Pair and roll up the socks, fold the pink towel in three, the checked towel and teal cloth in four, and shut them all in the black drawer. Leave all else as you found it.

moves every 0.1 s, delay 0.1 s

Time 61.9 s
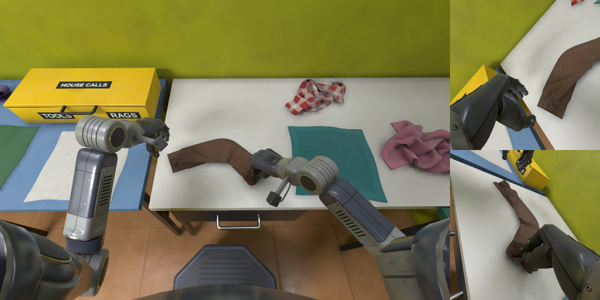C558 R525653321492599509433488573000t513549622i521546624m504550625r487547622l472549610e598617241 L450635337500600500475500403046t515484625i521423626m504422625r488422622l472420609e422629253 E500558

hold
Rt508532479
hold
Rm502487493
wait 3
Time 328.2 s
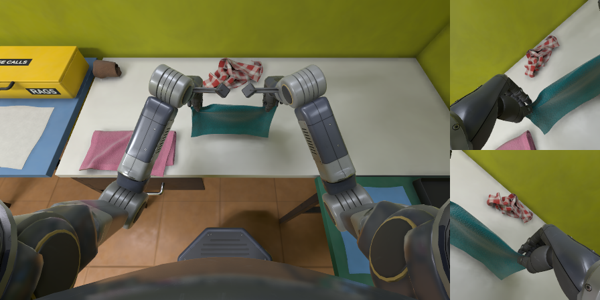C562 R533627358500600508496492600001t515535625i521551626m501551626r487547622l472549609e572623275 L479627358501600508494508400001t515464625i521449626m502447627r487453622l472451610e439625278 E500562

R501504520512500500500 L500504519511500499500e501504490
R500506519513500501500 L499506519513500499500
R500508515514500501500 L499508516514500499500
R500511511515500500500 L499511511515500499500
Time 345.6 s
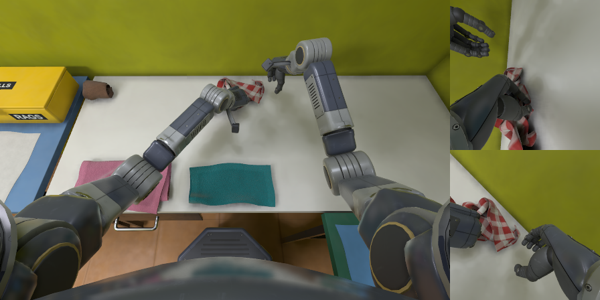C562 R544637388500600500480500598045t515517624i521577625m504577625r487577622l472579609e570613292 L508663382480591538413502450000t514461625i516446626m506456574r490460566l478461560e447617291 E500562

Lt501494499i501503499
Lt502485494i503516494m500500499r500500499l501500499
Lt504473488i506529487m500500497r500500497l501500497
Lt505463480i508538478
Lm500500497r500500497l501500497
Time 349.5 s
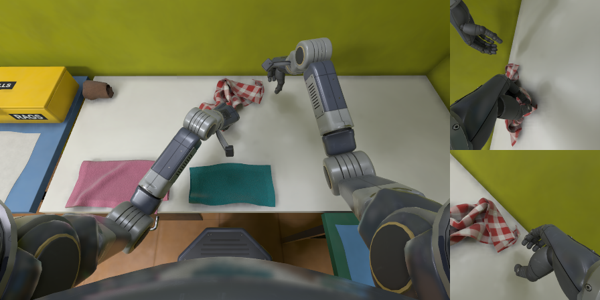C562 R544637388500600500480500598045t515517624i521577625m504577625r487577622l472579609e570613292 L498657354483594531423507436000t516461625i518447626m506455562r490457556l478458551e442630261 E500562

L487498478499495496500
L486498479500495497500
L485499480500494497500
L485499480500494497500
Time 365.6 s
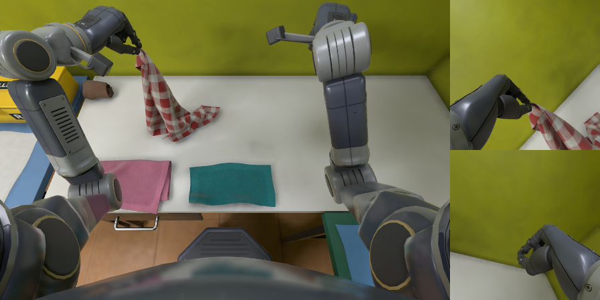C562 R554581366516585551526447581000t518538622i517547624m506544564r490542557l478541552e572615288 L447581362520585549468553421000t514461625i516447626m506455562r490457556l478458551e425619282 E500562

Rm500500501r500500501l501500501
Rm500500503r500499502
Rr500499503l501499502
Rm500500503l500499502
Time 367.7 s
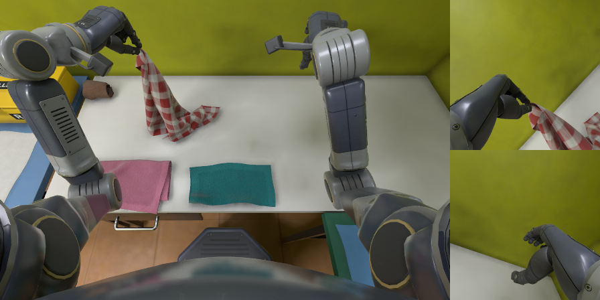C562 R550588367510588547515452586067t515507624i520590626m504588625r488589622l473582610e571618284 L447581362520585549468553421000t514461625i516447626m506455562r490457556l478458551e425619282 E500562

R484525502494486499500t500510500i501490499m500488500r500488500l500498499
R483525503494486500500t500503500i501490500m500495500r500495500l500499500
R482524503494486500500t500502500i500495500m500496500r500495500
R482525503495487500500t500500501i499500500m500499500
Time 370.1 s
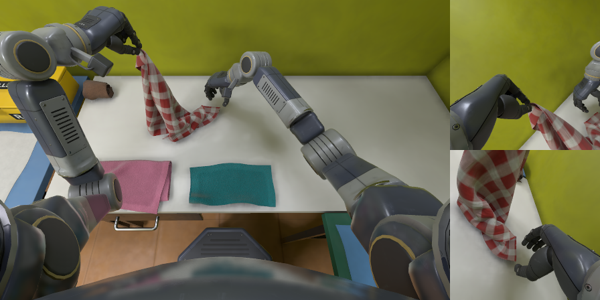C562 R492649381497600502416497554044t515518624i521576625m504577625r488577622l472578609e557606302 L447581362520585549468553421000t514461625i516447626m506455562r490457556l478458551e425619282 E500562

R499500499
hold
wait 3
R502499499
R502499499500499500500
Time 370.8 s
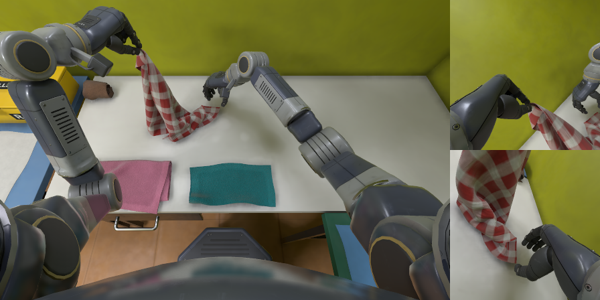C562 R492649381497600502416497554044t515518624i521576625m504577625r488577622l472578609e557606302 L447581362520585549468553421000t514461625i516447626m506455562r490457556l478458551e425619282 E500562

hold
hold
R502500497501500502500t500505500i500495500m500495500r500495500l500495500
R504500494502499505500i500490500m500490500l500490500
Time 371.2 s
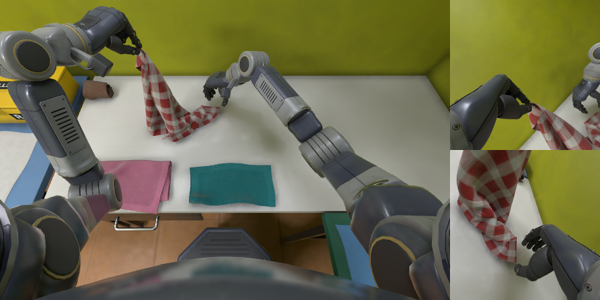C562 R492649381497600502415496553044t515518624i521576625m504577625r488577622l472578609e557605302 L447581362520585549468553421000t514461625i516447626m506455562r490457556l478458551e425619282 E500562

R506500492504498508500t500505500i500496500m500495500r500494500l500496500
R508500492506497509500t500504500i500495500m500495500r500494500l500496500
R507502492506497510500t500504500m500497500
R506503493505497511500t500504500
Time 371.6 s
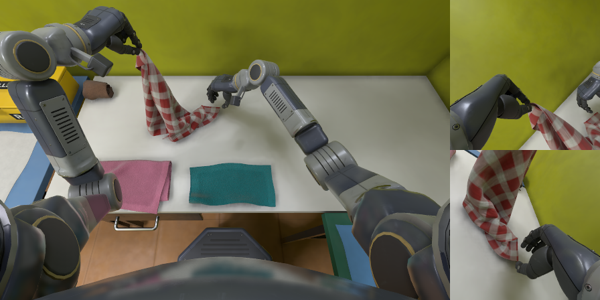C562 R494650378485599509415483549029t515524624i521568625m504568625r488569622l472571609e561611296 L447581362520585549468553421000t514461625i516447626m506455562r490457556l478458551e425619282 E500562

R505503494505497511500t500505499i500498500
R504503495506498510500t500502500i500499500
R503505496506498510500
R503505496506497511500
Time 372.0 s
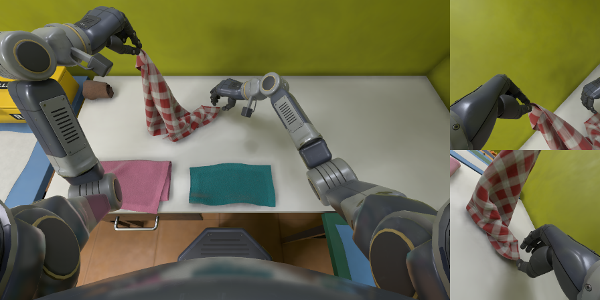C562 R495652376467593517418463543023t515528624i521566625m504566625r488567622l472569609e563618287 L447581362520585549468553421000t514461625i516447626m506455562r490457556l478458551e425619282 E500562

R503506497505497510500
R502507498505497509500
R499508499503498506500
R496510500
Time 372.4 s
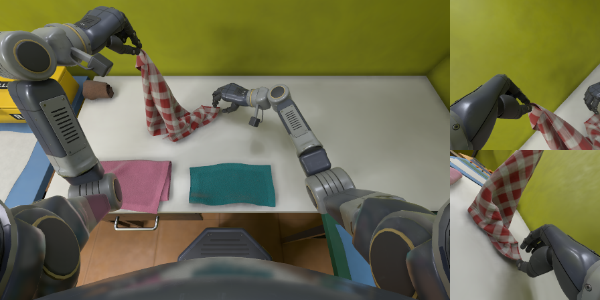C562 R495655376455587521422450537023t515528624i521566625m504566625r488567622l472569609e561620284 L447581362520585549468553421000t514461625i516447626m506455562r490457556l478458551e425619282 E500562

R494511502
R493511502
R495508501
R497505501
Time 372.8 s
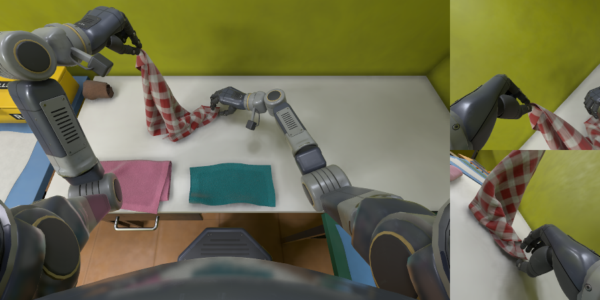C562 R493660377455587521422450537023t515528624i521566625m504566625r488567622l472569609e559620286 L447581362520585549468553421000t514461625i516447626m506455562r490457556l478458551e425619282 E500562

R499502500
hold
hold
R499500499t500505500i500495500m500495500r500494500l500494500
R499500500
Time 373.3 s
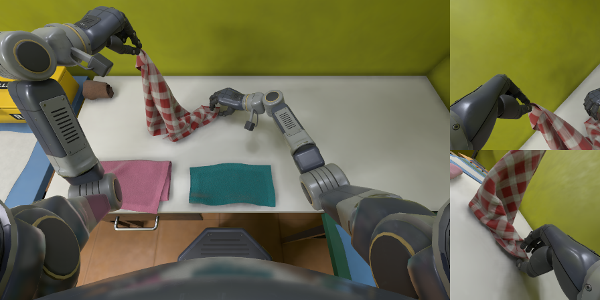C562 R492660377455587521422450537023t515528624i521566625m504566625r488567622l472569609e558619287 L447581362520585549468553421000t514461625i516447626m506455562r490457556l478458551e425619282 E500562

R499500500t500505500i500495500m500495500r500494500l501494500
R499499500t500504500i500495500m500495500r500494500l501494500
R499499499t500504500i500495500m500495500r500494500l500494500
Rt500504500i500495500m500495500r500494500l500494500
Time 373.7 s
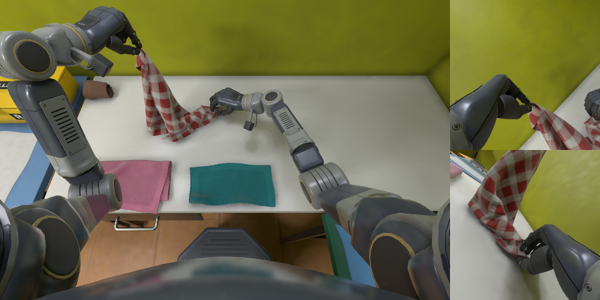C562 R492661378455587521422450537011t515533624i521560625m504560625r488560622l473562610e558619287 L447581362520585549468553421000t514461625i516447626m506455562r490457556l478458551e425619282 E500562

Rt500505500i500495500m500495500r500494500l500494500
Rt500505500i500495500m500495500r500494500l500494500
Rt500505500i500494500m500495500r500494499l500494500
Rt500506500i500494499m500494500r500495499l500495500
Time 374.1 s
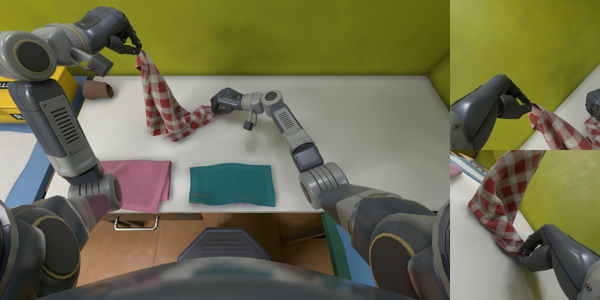C562 R491661378455587521422450537000t515538625i521554626m504553626r488551622l472553610e558619287 L447581362520585549468553421000t514461625i516447626m506455562r490457556l478458551e425619282 E500562

Rt500508499i500493498m500494499
Ri500495498m500497498
Rt501518493i499489496m501495497
Rt502527488i498484494m501493496
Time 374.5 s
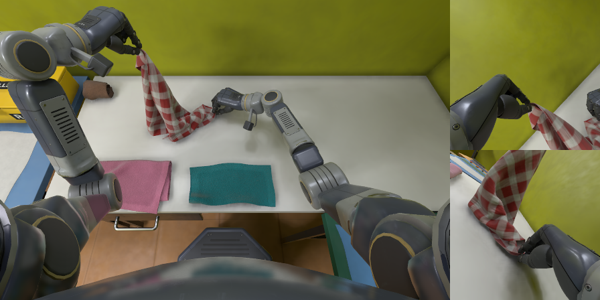C562 R491661378455587521422450537000t516539626i522552626m504550626r488547621l472549610e558619287 L447581362520585549468553421000t514461625i516447626m506455562r490457556l478458551e425619282 E500562

Rt502530486i497482493m501492496
Rt502528487
hold
Rt502525488i495486494
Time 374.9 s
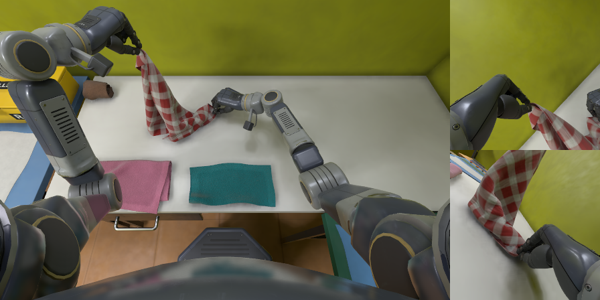C562 R491661378455587521422450537000t516544624i525549625m504549625r488547621l472549610e558619287 L447581362520585549468553421000t514461625i516447626m506455562r490457556l478458551e425619282 E500562

hold
hold
Ri501482493
hold
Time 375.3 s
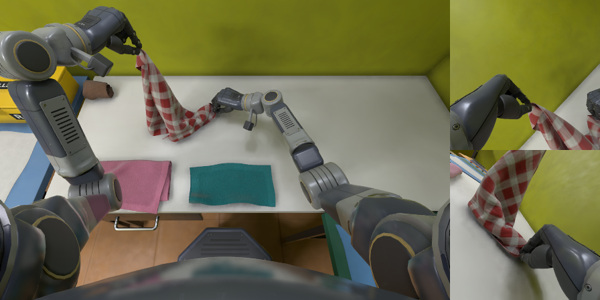C562 R491661378455587521422450537000t514544624i518552626m504548625r488547621l472549610e558619287 L447581362520585549468553421000t514461625i516447626m506455562r490457556l478458551e425619282 E500562

hold
hold
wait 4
R502494498500501500500e506500499 L500502501
R504487496500503500500 L499505504500499500500
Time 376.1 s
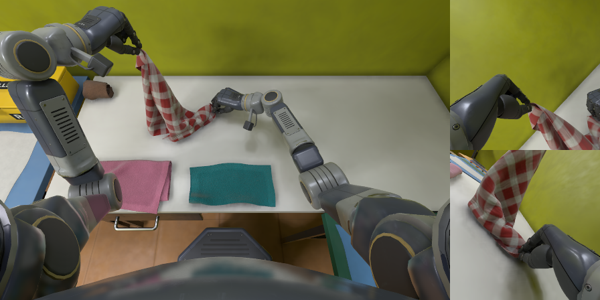C562 R491660378455587521422450537000t515544624i521552626m504549626r488547621l472549610e559619287 L447581362520585549468553421000t514461625i516447626m506455562r490457556l478458551e425619282 E500562

R507480494500505499500 L497510507499499500500
R509475492500507499500 L496513510498498501500
R511474491499508499500 L495515513498497501500
R511475491499508499500 L496516515498497501500
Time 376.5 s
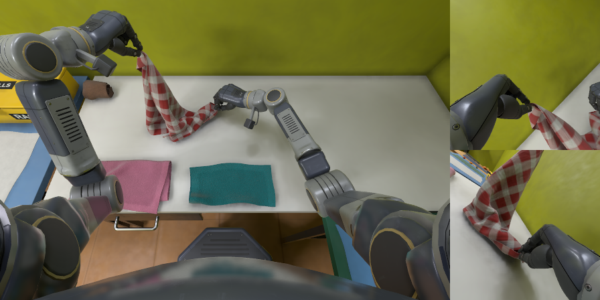C562 R495651375458587525425451544000t515544624i521552626m504549626r488547621l472549610e563623280 L445586366518586548469551419000t514461625i516447626m506455562r490457556l478458551e426620281 E500562

R511476491499508500500 L495518516498497501500
R512478491500508500500 L495519517498497501500
R513479491500508499500 L495519518499497500500
R513480490499508499500 L495519519499497500500
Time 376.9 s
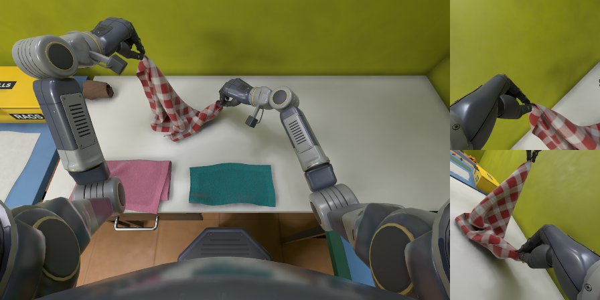C562 R499643372461588529430452552000t516544624i521552626m504549625r488547621l472549610e564625275 L443593373515588545472548417000t514461625i516447626m506455562r490457556l478458551e427621280 E500562

R512480490499508499500 L495520520498497501500
R512482491499509499500 L496520520498497501500t502485495i503514495
R511484491499509499500 L496521519498496501500
R510485492499508499500 L496521518499496501500t502483494i503516494
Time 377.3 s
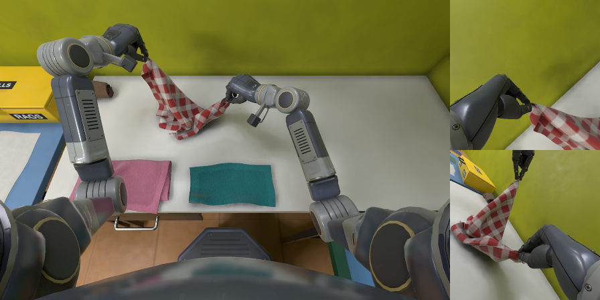C562 R505633368467589533437454563000t516544624i521552626m505548625r488547621l472549610e563628268 L440604383512589543476545414000t515461626i518447626m506455562r490457556l478458551e428621282 E500562

R508487492499507500500 L496521518499497501500t501485495i501514495
R508488492500506500500 L496522517498498500500t500484495i499514495
R507488492499505499500 L496522516498498500500i498513495
R507488493499505499500 L496522516498497501500
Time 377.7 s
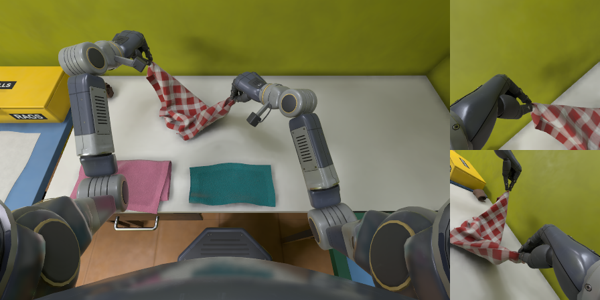C562 R509628365471589535444455569000t516544624i521552626m505548625r488547621l472549610e562629265 L438614391510591541479542412000t514461626i517447626m506455562r490457556l478458551e429620283 E500562

R506489493500505500500 L496522516498497501500
R506490493499505500500 L497522515498498501500t502484495i502515494
R506490493499505499500 L497523514499498501500t502485496i502514495
R506491494500505499500 L497523514499498500500
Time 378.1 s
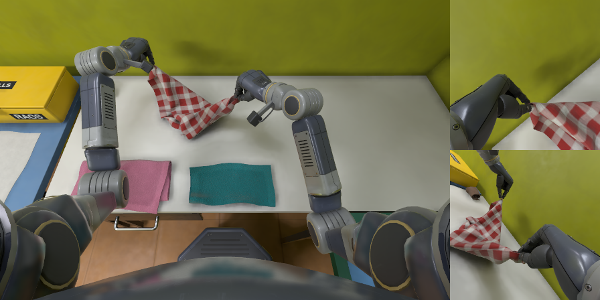C562 R512624363474590536448456573000t516544624i521552626m505548625r488547621l472549610e562629264 L437623398508592538482539410000t513460625i516446626m506455562r490457556l478458551e429619285 E500562

R505492494500505500500 L497523514498497500500
R504493494499505500500 L497523514498497501500t503486495i503517494
R503494494499505500500 L498522512498498501500
R502496495499504499500 L498518510499498500500
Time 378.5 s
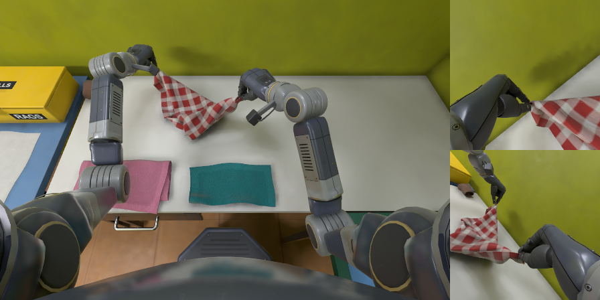C562 R514621361478590537454457578000t516544624i521552626m505548625r488547621l472549610e561630263 L435634404506593535485536408000t513459626i516445627m506455562r490457556l478458551e430617288 E500562

R502498496500503499500 L498513507t503486496i503516495
R501498497500502500500 L499508504500499500500
L500503501
hold
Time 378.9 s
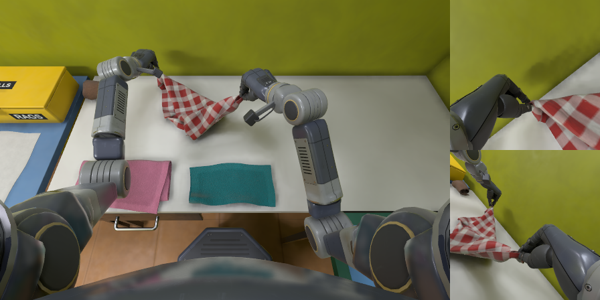C562 R515620359480591537458458580000t516544624i521552626m505548625r488547621l472549610e560630262 L434640408505594534487535407000t515460626i518447626m506455562r490457556l478458551e431615290 E500562

L501499499500500501500
hold
hold
hold
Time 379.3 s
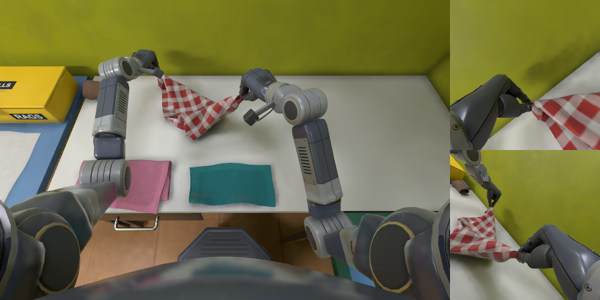C562 R515620359480591537458458580000t516544624i521552626m505548625r488547621l472549610e560630262 L434641408504594534487534407000t515460626i518447626m506455562r490457556l478458551e431615291 E500562

hold
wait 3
R503496499 L501493496
R506492498501501500500 L502487492501501499500
R510487497 L502480487502502499500
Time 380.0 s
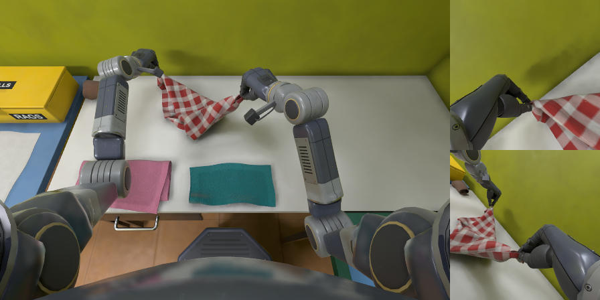C562 R515619359480591537458458580000t516544624i521552626m505548625r488547621l472549610e561630262 L435639407505594534486535407000t515460626i518447626m506455562r490457556l478458551e431616290 E500562

R513484497501502500500 L502475484502503500500
R514483497 L502473482502503500500
R514483497501502501500 L503473482502502499500t501483494i501517494e495504491
R513484497 L503474481502502499500t501485494i500516494
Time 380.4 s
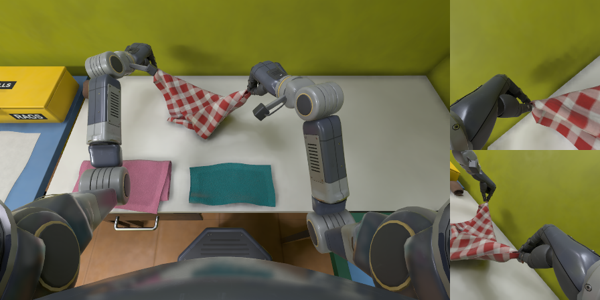C562 R521612358481590539460456580000t516544624i521552626m505548625r488547621l472549610e562629264 L436628401507592537483538409000t515460626i519447626m506455562r490457556l478458551e430618287 E500562

R513484497500502500500 L502475481503503500500t501482494i501518493
R513484497501502500500 L502475480503503500500t502485495i502516494
R512484496501502501500 L502475480502503499500t503482494i503518493
R512484496 L502476479502503499500t503485495i503516494
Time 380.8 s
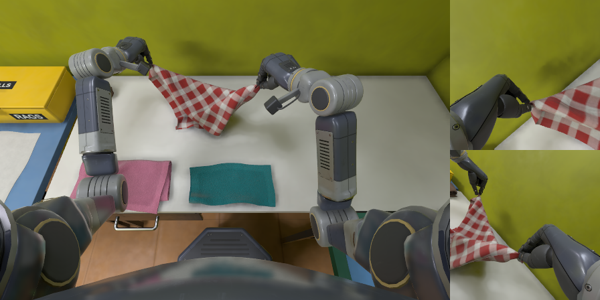C562 R526605357482589541462455581000t516544624i521552626m505548625r488547621l472549610e563628266 L437617393509591541480542411000t514460626i517446626m506455562r490457556l478458551e429620282 E500562

R512484496501501500500 L501477479502503499500t502483494i502518493
R511485496501502500500e509496508 L502477479t502485495i502516494
R511485496 L501477478501502500500t502486495i502515494
R511485495501501501500 L501478477501503500500
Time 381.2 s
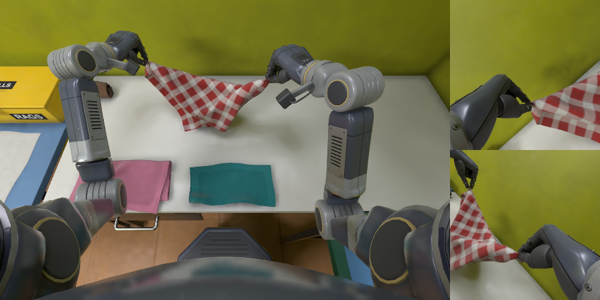C562 R532598356482589542464454582000t516544624i521552626m505548625r488547621l472549610e567626271 L437606383511589543477545414000t515459626i519446627m506455562r490457556l478458551e428621280 E500562

R511485495501502501500 L501478477501503499500
R510486495 L501478477501503499500t501484495i501518494
R510486495501501500500 L501479477501503500500t501485495i501517494
R510486494501501500500 L501479476501503500500
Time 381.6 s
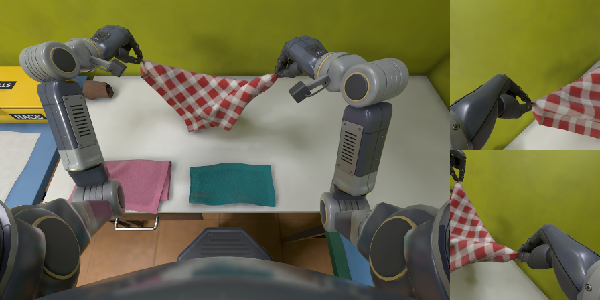C562 R536592355482588543466453582000t516544624i521552626m505548625r488547621l472549610e569625273 L438598374514589544474546415000t516459626i520446627m506455562r490457556l478458551e427622279 E500562

R510486494501501500500 L501479475501503499500t500486495i499515494
R510486494501502500500 L501480475501502499500t500484495i499516494
R509486493501502501500 L501480474501502500500t501482494i500517493
R509486493501501501500 L500480474501503500500t502484495i502515495
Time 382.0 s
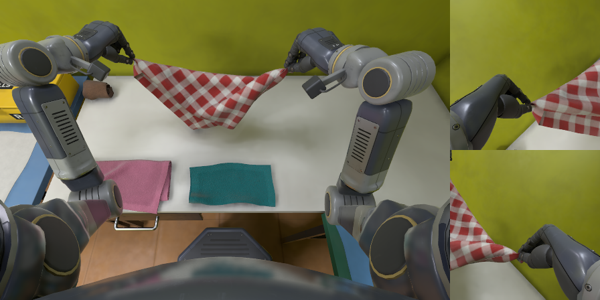C562 R540586352483588545468452582000t516544624i521552626m505548625r488547621l472549610e571623276 L438589364516588545471548417000t513460626i516447626m506455562r490457556l478458551e425621278 E500562

R509487493501501500500 L500482474501503500500i503516494
R508488494501501500500 L500484476501503499500t502483494i502518493
R506490495 L500486479t501486495i500515494
R504493496500501500500 L501490484500502500500
